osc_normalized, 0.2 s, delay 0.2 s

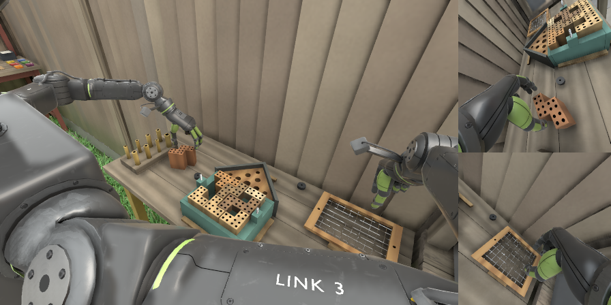R 541 -436 190, -1 -1 -100, 99 16 -1, 24, tips 15 20 124, 15 74 126, 6 44 74, -10 40 66, -22 39 59. L 495 183 99, 0 0 -100, -44 90 0, 70, tips 15 -4 124, 24 -89 125, 6 -90 125, -10 -40 66, -22 -39 59. Base. Camera 35 -377 593, 63 48 -60, 61 -79 1

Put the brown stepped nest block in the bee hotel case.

[0.000, 0.000, 0.000, 0.000, 0.000, 0.000, 0.50, 0.000, 0.000, 0.000, 0.000, 0.000, 0.000, 0.000, 0.000, 0.000, 0.000, 0.000, 0.000, 0.000, 0.000, 0.000, 0.000, 0.002, -0.018, 0.000, 0.000, 0.000, -0.18, 0.000, -0.010, 0.000, 0.000, 0.020, 0.000, 0.000, 0.019, 0.000, 0.000, 0.000, 0.000, 0.000, 0.000, 0.000, 0.000, 0.000, 0.000]
